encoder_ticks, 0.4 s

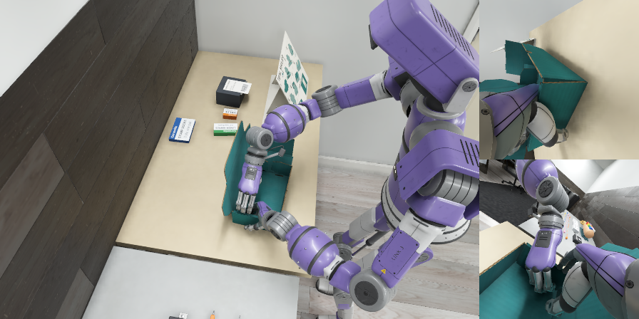R joints 56 22 -61 80 75 -56 -47, 456 33 89, 6 8 -99, 10 99 9, 63, tips 15 8 124, 21 87 126, 4 86 126, -12 86 122. L joints 26 31 -43 95 46 -38 -80, 451 76 21, 67 3 -74, 9 99 12, 21, tips 15 -28 123, 20 -63 124, 4 -66 125, -12 -65 122. Torso joints 524. Base. Camera 389 756 1147, 9 -65 -76, -99 -16 1
2681,2294,1357,2955,2900,1412,1516,63,15,8,124,21,87,126,4,86,126,-12,86,122,2344,2404,1559,3128,2575,1612,1138,21,15,-28,123,20,-63,124,4,-66,125,-12,-65,122,524,0,0,2048

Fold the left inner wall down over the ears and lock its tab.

2703,2305,1353,2997,2875,1375,1573,63,15,8,124,21,87,125,4,86,125,-12,86,122,2341,2410,1565,3156,2561,1596,1156,27,15,-24,125,21,-67,126,4,-67,125,-12,-68,122,524,0,0,2048
